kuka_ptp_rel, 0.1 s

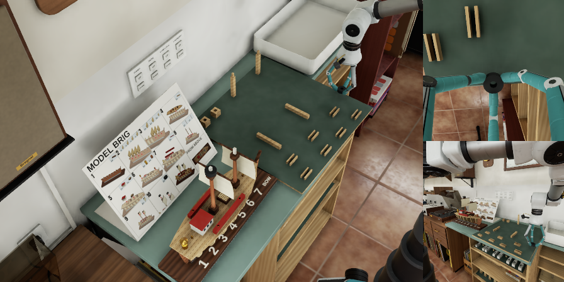R joints 79 105 -109 91 -87 60 -137, 258 -638 864, 0 0 -100, 52 -86 0, 25, tips 0 -19 197, 16 10 198, -16 9 198. Torso joints 439. Base. Camera 366 709 2112, 19 -62 -76, -97 -23 -6

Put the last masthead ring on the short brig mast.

PTP_REL {A1 -0.05, A2 -0.17, A3 1.17, A4 1.79, A5 -1.02, A6 1.05, A7 2.27}
GRIP(10.3)
